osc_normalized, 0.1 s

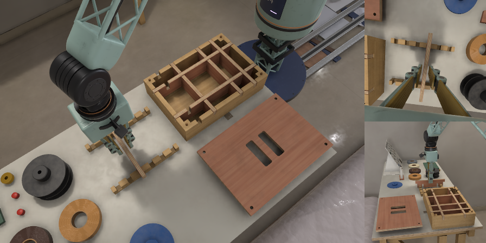R 982 212 889, 0 0 -100, 100 0 0, 25. Camera 997 595 1659, -24 -39 -89, -81 59 -4

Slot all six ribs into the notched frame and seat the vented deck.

[0.000, 0.000, 0.000, 0.000, 0.000, 0.000, 1.00]
